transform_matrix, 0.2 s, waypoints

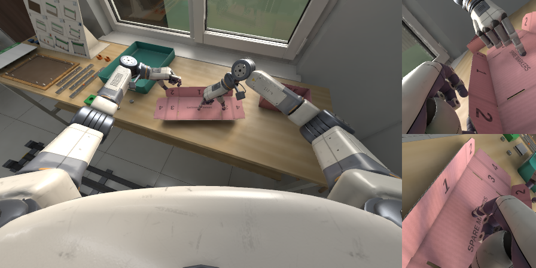R 545 -49 12, 1 0 -100, 0 100 0, 72, tips 15 -13 122, 15 105 124, 6 44 74, -10 40 66, -21 39 60. L 659 125 32, 3 -53 -85, -3 85 -53, 17, tips 17 -24 107, 17 -69 108, 6 -43 75, -10 -40 66, -22 -39 59. Base. Head 0 60. Camera 112 0 516, 50 0 -87, 0 -100 0
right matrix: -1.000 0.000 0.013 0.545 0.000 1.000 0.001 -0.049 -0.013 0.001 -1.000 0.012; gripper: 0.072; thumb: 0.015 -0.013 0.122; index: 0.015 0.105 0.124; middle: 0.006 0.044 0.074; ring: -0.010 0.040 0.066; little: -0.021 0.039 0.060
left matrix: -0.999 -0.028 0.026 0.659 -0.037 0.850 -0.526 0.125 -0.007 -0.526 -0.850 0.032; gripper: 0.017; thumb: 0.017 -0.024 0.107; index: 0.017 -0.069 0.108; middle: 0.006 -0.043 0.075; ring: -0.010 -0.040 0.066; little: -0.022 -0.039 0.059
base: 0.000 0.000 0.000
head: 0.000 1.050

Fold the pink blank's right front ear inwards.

right matrix: -1.000 -0.004 -0.003 0.545 -0.004 0.999 -0.036 -0.052 0.003 -0.036 -0.999 -0.009; gripper: 0.057; thumb: 0.012 -0.007 0.123; index: 0.016 0.091 0.127; ring: -0.010 0.039 0.067; little: -0.021 0.039 0.061
left matrix: -0.999 -0.029 0.025 0.629 -0.038 0.851 -0.524 0.115 -0.006 -0.524 -0.852 0.042; thumb: 0.018 -0.024 0.107; middle: 0.006 -0.043 0.074; ring: -0.011 -0.040 0.066; little: -0.021 -0.039 0.060
base: 0.000 0.000 0.001
